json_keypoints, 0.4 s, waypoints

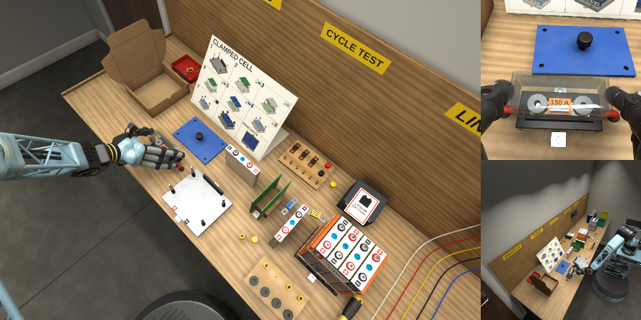R 598 -521 878, 0 -80 -60, -100 0 -1, 100, tips 0 -64 176, 30 106 172, 0 60 178, -30 94 176. Base. Camera 71 -358 1712, 29 -35 -89, -71 -70 4
{"arm": {"points": [598.2, -425.0, 950.4, 658.6, -520.8, 878.3, 538.3, -520.5, 877.5], "thumb": [0.0, -63.7, 176.1], "index": [30.3, 105.7, 171.8], "middle": [0.0, 59.9, 177.9], "ring": [-30.3, 94.1, 175.8]}, "base": [0.0, 0.0, 0.000]}

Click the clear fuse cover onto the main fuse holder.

{"arm": {"points": [596.7, -423.6, 938.4, 650.1, -519.2, 866.1, 544.0, -519.3, 865.8], "thumb": [0.0, -19.4, 169.3], "index": [30.3, 107.4, 170.2], "middle": [0.0, -6.0, 158.6], "ring": [-30.3, 94.2, 175.7]}}
